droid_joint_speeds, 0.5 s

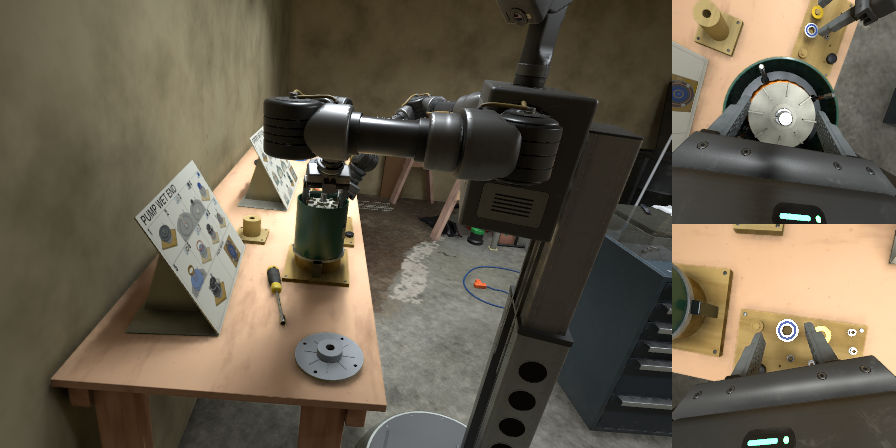R joints 80 55 -108 113 -38 -22 -81, 523 -276 73, 40 30 -87, 60 -80 0, 56. L joints 88 13 -90 110 -66 -16 -62, 479 -38 190, 19 -42 -89, -91 -42 0, 89. Torso joints 846. Base. Camera 179 981 575, 23 -89 -39, -95 -29 10

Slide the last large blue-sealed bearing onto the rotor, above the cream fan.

[0.00, 0.00, 0.00, 0.01, 0.00, -0.01, 0.00, 0.49, 0.01, 0.01, 0.02, 0.03, -0.01, -0.01, 0.02, 0.10, 0.002, 0.000, 0.000, 0.000]
